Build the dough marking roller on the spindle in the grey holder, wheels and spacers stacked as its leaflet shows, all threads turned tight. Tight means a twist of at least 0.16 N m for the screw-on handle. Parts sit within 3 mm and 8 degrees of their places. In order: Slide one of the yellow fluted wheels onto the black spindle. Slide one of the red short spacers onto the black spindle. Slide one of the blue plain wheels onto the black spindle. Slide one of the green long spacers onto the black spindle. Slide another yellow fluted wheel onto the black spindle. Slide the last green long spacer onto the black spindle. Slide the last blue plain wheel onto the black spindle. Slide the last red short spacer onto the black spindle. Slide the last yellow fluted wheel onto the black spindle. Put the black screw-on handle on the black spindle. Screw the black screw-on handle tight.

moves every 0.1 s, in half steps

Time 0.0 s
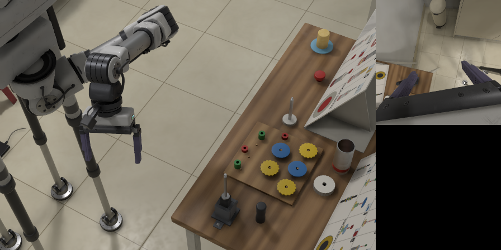C553 R445803455499591459401504512110e469790556

R500500500500500500460
R506502507499496502460
R518508518498490509460
R538516533496480509500
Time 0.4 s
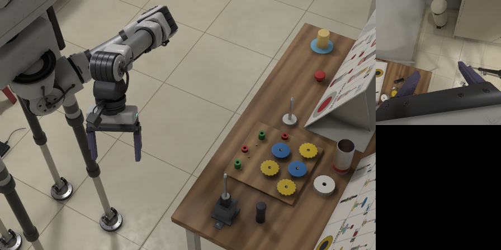C553 R447804458497591458400501507087e468792559

R557522546495472504472
R567528552494468500500
R573530552491464498500
R574534550491464498500
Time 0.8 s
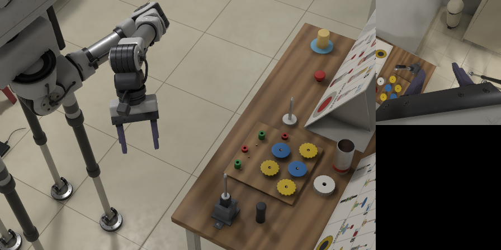C553 R462811468508588453401500483067e461801572

R576536549493464498500
R578536547493464498500
R577538545493464498500
R578540542495464495500
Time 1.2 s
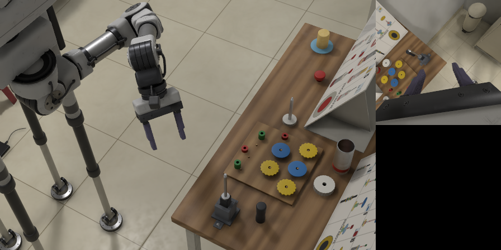C553 R476817477520586452408499461067e453810583

R578542540495464495500
R579544536495466495500
R578544534495466495500
R578546532494464493500
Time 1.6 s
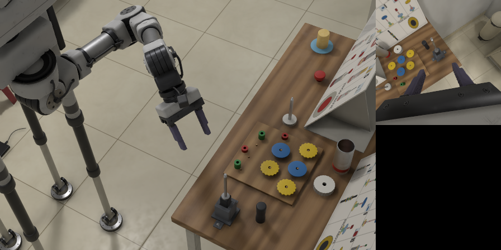C553 R494828485535583456423500437067e448817588

R578548532494464493500
R579550530494464493500
R580550525494464493500e500536494
R577552524496464493500
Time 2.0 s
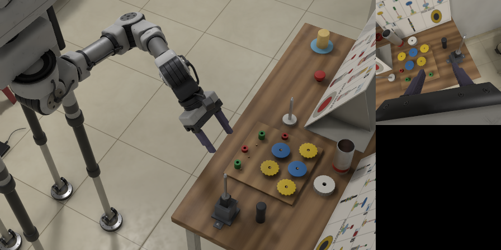C553 R511839491549579464442500419067e446824588

R576554520496464493500
R576556518496464493500
R573558517497464490500
R573558515497464490500
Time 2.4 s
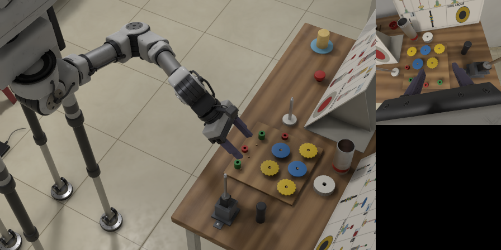C553 R527851495561576477465500406067e448831585

R572560511498464492500
R569564508498466492500
R564566505500466492500
R551556504500470492500
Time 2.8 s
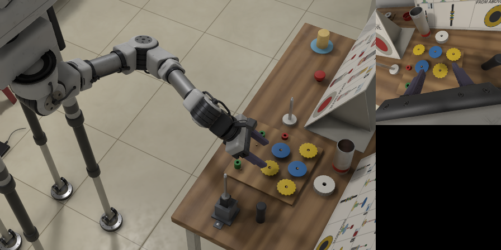C553 R541865497569572493489500401067e452838578

R534542503498478494500
R519524501499488496500
hold
hold
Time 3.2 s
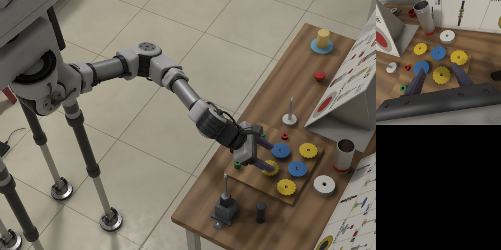C553 R544869497571571498497500400067e454842574

hold
R500502500
R501514498500498500500
R501528498
R503540497
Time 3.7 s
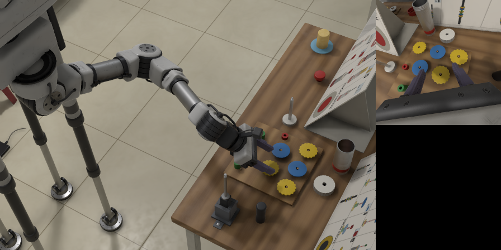C553 R544872497571570498498500400067e454843573

R502542499
R500538500
R500528500
R500516500
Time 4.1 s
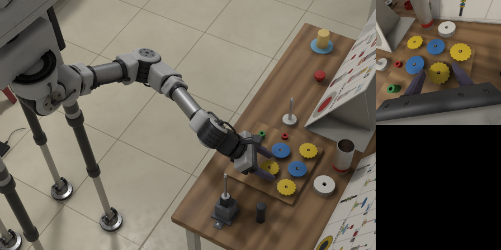C553 R544880497571570498498500400067e453847572

hold
hold
R500500500500500500480
hold
hold
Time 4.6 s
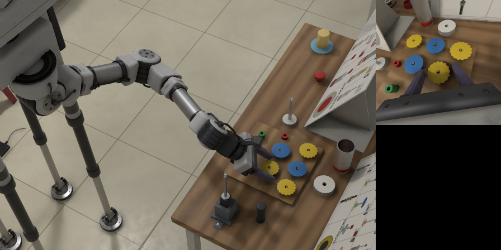C553 R544880497571570498498500400060e452847572

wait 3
R500500500500500500491
hold
hold
R500480500
R499458498
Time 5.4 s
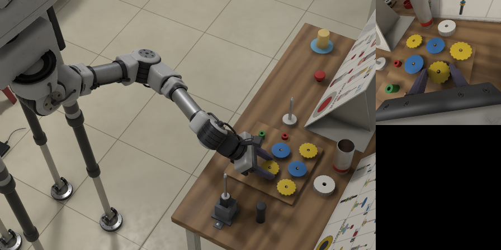C553 R544879497571570498498500400053e453847573

R493434496500506500500
R485420490500510500500
R464410483500512500500
R445410474500514500500e503456518
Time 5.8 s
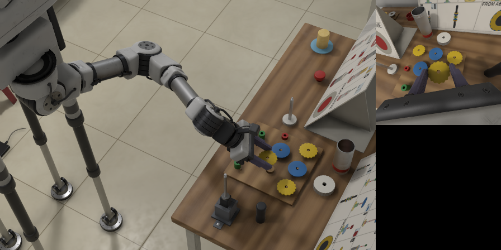C553 R542866495571570495493500400053e454840575

R430416472500516500500e500456516
R421422470500516500500
R417426469501516502500
R415428470501516502500
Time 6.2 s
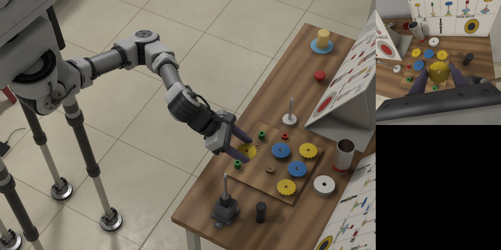C553 R527848489570570487482500402053e454832578

R414428468500516500500
R415432464500514500500
R421446448501514502500
R432464434501514502500
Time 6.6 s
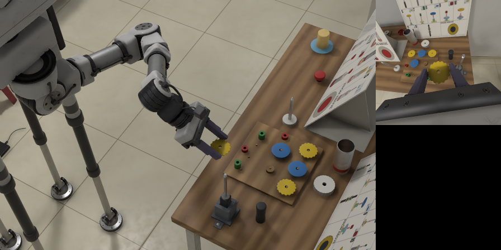C553 R507832481568570479470500405053e458824577

R455490436500512500500
R478508450500508500500
R494510473
R499504490498502501500
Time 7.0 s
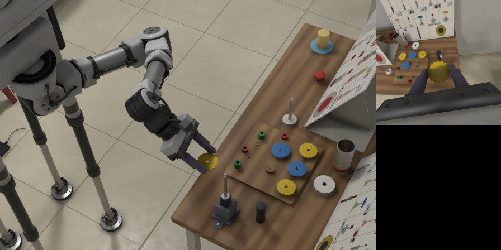C553 R501831471566571475464501407053e463822570

hold
hold
R512502492
R524504483
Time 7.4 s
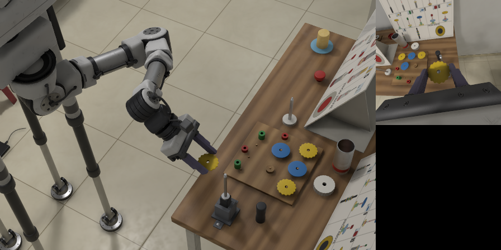C553 R502832470566570474464500407053e463822569

R535506476
R538506473
R535504476
R528504480
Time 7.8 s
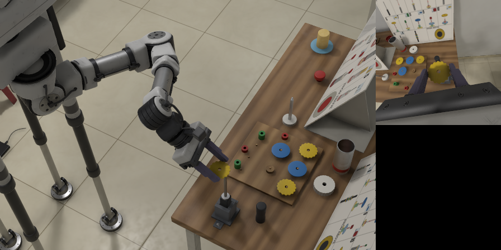C553 R509833465566571474464500407053e467822564

R516502489
hold
hold
hold
R502502499
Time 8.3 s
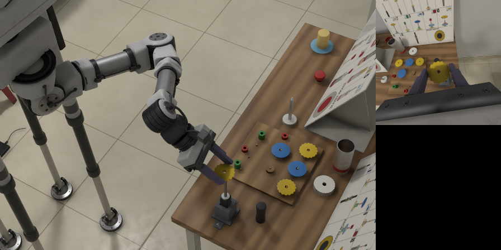C553 R511833463566570474464500407053e467822563

R504506501
R502508501
R500508500
R500508500
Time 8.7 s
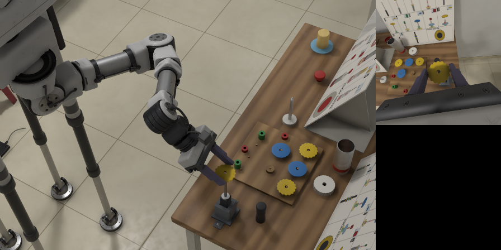C553 R512834463566570474464500407053e467823564

R500510500
hold
hold
hold
